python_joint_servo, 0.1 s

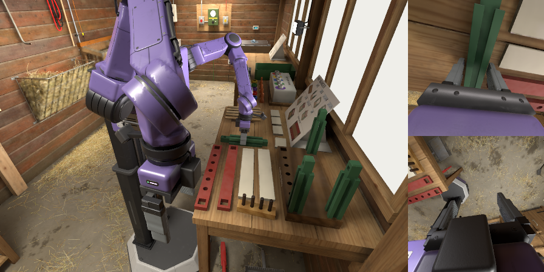R joints 158 -13 -48 115 48 -73 -38, 367 -459 328, 0 0 -100, 0 -100 0, 94. L joints 113 59 31 124 61 60 56, 371 269 29, 0 0 -100, 15 -99 0, 52. Torso joints 835. Base. Camera 505 -679 638, -30 80 -53, 94 34 -2
right.servo_j([2.763, -0.225, -0.846, 2.012, 0.843, -1.274, -0.671])
right.gripper.move(0.094)
left.servo_j([1.977, 1.026, 0.540, 2.164, 1.063, 1.052, 0.976])
left.gripper.move(0.052)
torso.move(0.835)
base.move(0.000, 0.000, 0.000)

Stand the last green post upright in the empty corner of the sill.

left.servo_j([1.974, 1.031, 0.542, 2.160, 1.070, 1.045, 0.968])
left.gripper.move(0.032)
